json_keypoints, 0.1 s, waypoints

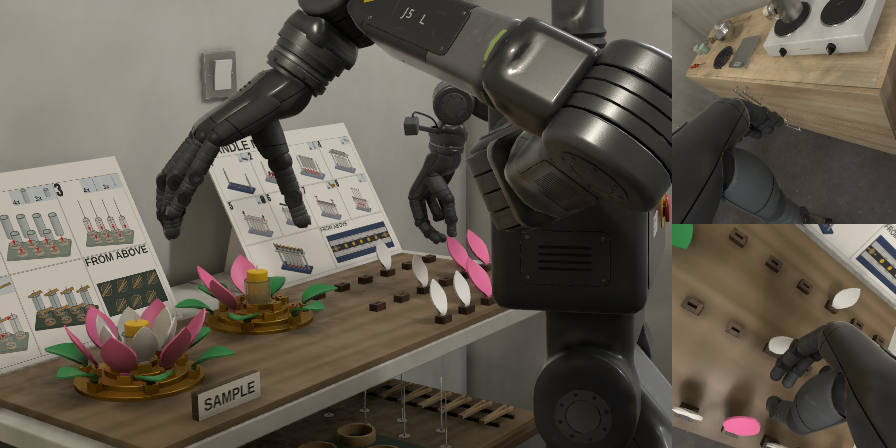R 284 -472 124, -40 18 -90, 82 -37 -44, 15, tips 15 32 124, 23 61 125, 6 62 125, -10 40 66, -21 39 59. L 242 423 317, 0 0 -100, -87 -50 0, 96, tips 15 12 123, 21 -106 124, 4 -106 125, -13 -107 122, -28 -104 102. Base. Camera -193 1332 504, 34 -92 -19, -94 -34 -3
{"right": {"points": [332.2, -493.7, 232.2, 270.1, -465.8, 131.9, 298.4, -478.5, 116.8], "thumb": [15.0, 32.1, 124.2], "index": [23.5, 61.3, 125.1], "middle": [6.3, 61.9, 125.3], "ring": [-10.0, 40.5, 65.7], "little": [-21.1, 38.8, 59.4]}, "left": {"points": [241.5, 422.8, 436.9, 191.4, 394.1, 316.7, 292.0, 451.8, 317.0], "thumb": [15.1, 12.0, 123.1], "index": [21.1, -105.7, 124.2], "middle": [4.0, -106.2, 125.3], "ring": [-12.5, -106.9, 121.5], "little": [-28.1, -104.4, 102.2]}, "base": [0.0, 0.0, 0.000]}

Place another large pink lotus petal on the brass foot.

{"right": {"points": [300.1, -483.4, 213.4, 235.5, -460.5, 113.5, 263.8, -470.5, 98.5], "thumb": [14.9, 32.0, 124.2], "middle": [6.2, 61.3, 125.3], "ring": [-10.1, 40.3, 65.9], "little": [-21.5, 38.8, 59.6]}, "left": {"points": [242.5, 422.3, 436.9, 191.9, 394.0, 316.9, 292.9, 451.0, 316.9]}, "base": [0.1, 0.0, 0.000]}
